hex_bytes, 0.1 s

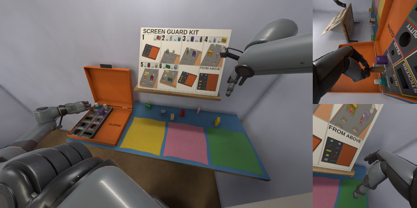R 328 252 393, 0 100 0, 57 0 82, 96, tips 17 -13 122, 29 106 123, 6 107 125, -18 107 121. L -466 506 527, 10 59 80, -95 28 -9, 1, tips 17 -32 124, 24 -55 125, 6 -44 65, -13 -42 58. Base. Head 35 42. Camera 629, 0 67 74, 100 0 0

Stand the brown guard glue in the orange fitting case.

8008008008008008000008008008008008008008008008008008008007DE84D8567FA82F808FF0800800800800800800800800800800800800800800800800800
